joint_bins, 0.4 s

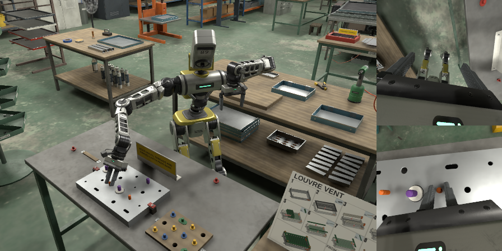R joints 58 73 -65 67 -124 58 53, 501 -650 58, 37 -45 -81, -77 -63 0, 23. L joints 124 18 -95 89 122 -97 71, 402 35 311, 0 0 -100, 0 -100 0, 110. Torso joints 404. Base. Camera 1734 -683 1051, -82 29 -50, 33 94 0

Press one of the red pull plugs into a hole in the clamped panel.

129 129 129 129 128 130 127 58 128 128 128 129 128 128 128 255 129 128 128 128
